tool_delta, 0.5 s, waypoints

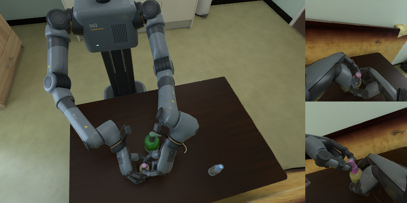R -16 723 130, 80 58 -13, -13 -5 -99, 26, tips 17 22 123, 25 62 125, 6 67 124, -14 42 57. L -17 661 135, -68 73 2, -15 -16 98, 2, tips 13 -33 122, 25 -60 124, 6 -45 63, -14 -43 56. Camera 766, 1 84 54, 100 -1 0

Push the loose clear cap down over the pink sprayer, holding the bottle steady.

R499501500500500500485t501512497i500495499m500492497r500500500 L502500498500500500498t507475489i498524488m500500500r500500500
